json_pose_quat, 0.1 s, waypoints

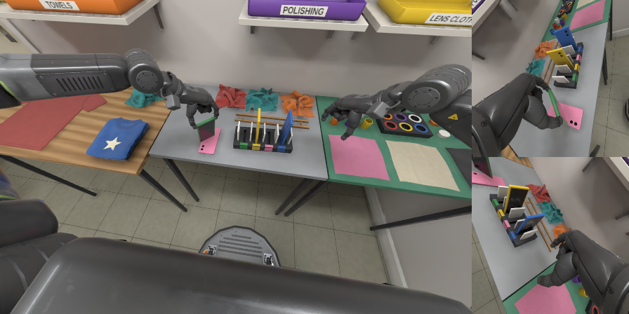R 492 -253 171, 0 0 -100, 83 55 0, 50, tips 15 2 125, 15 91 126, 7 44 74, -10 41 66, -21 39 60. L 468 170 168, 0 -2 -100, -66 75 -1, 43, tips 15 -7 125, 16 -85 126, 6 -45 63, -10 -42 56, -22 -42 51. Base. Head 8 54. Camera 98 10 555, 52 8 -85, 14 -99 -1
{"right": {"position": [0.492, -0.253, 0.171], "rotation": [0.000, 0.472, 0.882, 0.000], "gripper": 0.050, "thumb": [0.015, 0.002, 0.125], "index": [0.015, 0.091, 0.126], "middle": [0.007, 0.044, 0.074], "ring": [-0.010, 0.041, 0.066], "little": [-0.021, 0.039, 0.060]}, "left": {"position": [0.468, 0.170, 0.168], "rotation": [0.004, 0.352, -0.936, 0.007], "gripper": 0.043, "thumb": [0.015, -0.007, 0.125], "index": [0.016, -0.085, 0.126], "middle": [0.006, -0.045, 0.063], "ring": [-0.010, -0.042, 0.056], "little": [-0.022, -0.042, 0.051]}, "base": [0.000, 0.000, 0.000], "head": [0.139, 0.943]}

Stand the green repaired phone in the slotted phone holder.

{"right": {"position": [0.491, -0.253, 0.171], "rotation": [0.001, 0.474, 0.880, 0.000], "gripper": 0.051, "ring": [-0.010, 0.041, 0.065], "little": [-0.021, 0.039, 0.059]}, "left": {"position": [0.477, 0.169, 0.185], "rotation": [0.038, 0.396, -0.917, 0.021], "gripper": 0.028, "thumb": [0.017, -0.035, 0.121], "index": [0.018, -0.058, 0.121]}, "head": [0.139, 0.942]}
